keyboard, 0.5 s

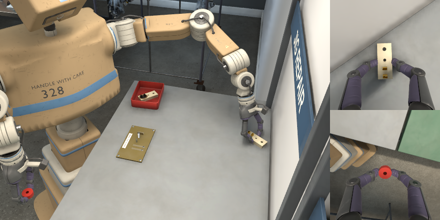R -390 767 556, -1 100 0, -6 0 -100, 23, tips 0 -20 145, 0 20 146. L 343 863 880, 28 91 -32, -75 0 -67, 28, tips 0 22 145, 0 -22 146. Base. Camera 1699, 0 64 77, 100 0 0

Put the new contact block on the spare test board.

R> x15 L> a10 r18 q2 x16 thumb 0 -7 -4 index 0 8 -8
